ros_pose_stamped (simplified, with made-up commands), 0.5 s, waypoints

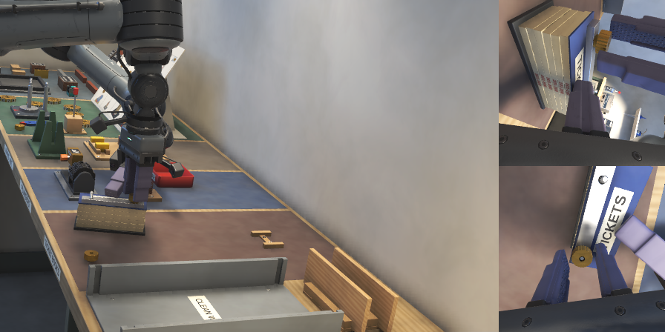R 429 -140 85, 0 0 -100, -16 99 0, 34. L 401 -85 67, -59 -74 -33, -21 -26 94, 0. Base. Camera -3 -1485 577, 43 86 -28, 90 -40 15
right_pose: {position: {x: 0.4293, y: -0.1403, z: 0.0854}, orientation: {x: -0.082, y: 0.997, z: -0.001, w: 0.000}}
right_gripper: {position: 0.0343}
left_pose: {position: {x: 0.4008, y: -0.0847, z: 0.0675}, orientation: {x: 0.771, y: -0.269, z: -0.190, w: 0.545}}
left_gripper: {position: 0.0000}
base: {forward: 0.0000, left: 0.0000, turn_left: 0.000}

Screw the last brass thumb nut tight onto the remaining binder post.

right_pose: {position: {x: 0.3418, y: -0.2402, z: 0.0990}, orientation: {x: -0.355, y: 0.935, z: 0.000, w: 0.000}}
left_pose: {position: {x: 0.4000, y: -0.0840, z: 0.0645}, orientation: {x: 0.774, y: -0.268, z: -0.190, w: 0.541}}
base: {forward: 0.0001, left: 0.0000, turn_left: 0.000}
